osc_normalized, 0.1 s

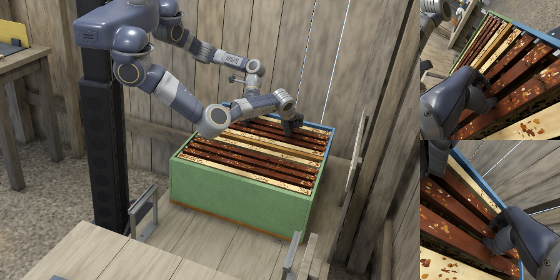R 620 103 171, 22 0 -98, 25 97 5, 11, tips 15 29 124, 16 65 125, 7 46 63, -10 43 56, -22 41 51. L 444 147 170, 19 -10 -98, 25 97 -5, 10, tips 15 -31 124, 15 -66 125, 7 -45 62, -10 -43 56, -22 -42 51. Base. Camera 478 -1337 983, -11 85 -52, 99 16 6

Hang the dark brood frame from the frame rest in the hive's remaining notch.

[-0.001, 0.000, 0.003, 0.000, 0.000, 0.000, 0.75, -0.002, -0.031, 0.007, -0.004, 0.029, 0.007, 0.000, 0.000, 0.000, 0.000, 0.000, 0.000, 0.000, 0.000, 0.000, 0.000, 0.001, 0.006, 0.000, 0.000, 0.000, 0.77, 0.000, 0.031, 0.007, -0.004, -0.030, 0.007, 0.000, 0.000, 0.000, 0.000, 0.000, 0.000, 0.000, 0.000, 0.000, 0.000, 0.000, 0.000]
